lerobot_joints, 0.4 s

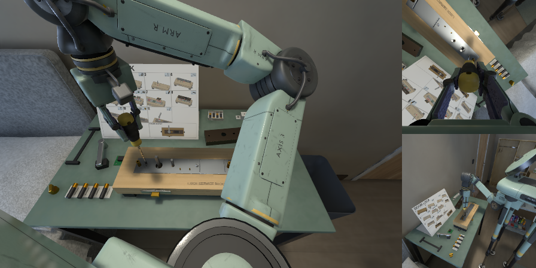R joints 7 110 -56 115 -55 110 -125, 414 291 264, 0 0 -100, -91 42 0, 31. Torso joints 609. Base. Head 22 48. Camera 229 29 537, 62 25 -74, 37 -93 0
{"j1.pos": 6.7, "j2.pos": 110.2, "j3.pos": -55.7, "j4.pos": 114.9, "j5.pos": -55.3, "j6.pos": 109.7, "j7.pos": -124.8, "grip.pos": 26, "t1.pos": 609.0, "forward.pos": 0.0, "left.pos": 0.0, "turn_left.pos": 0.0, "pan.pos": 22.0, "tilt.pos": 48.1}

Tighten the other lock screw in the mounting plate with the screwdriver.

{"j1.pos": 9.5, "j2.pos": 113.6, "j3.pos": -58.2, "j4.pos": 115.5, "j5.pos": -53.7, "j6.pos": 105.3, "j7.pos": -109.8, "grip.pos": 1, "t1.pos": 608.4, "forward.pos": -0.2, "left.pos": -0.1, "turn_left.pos": 0.0, "pan.pos": 21.8, "tilt.pos": 48.0}
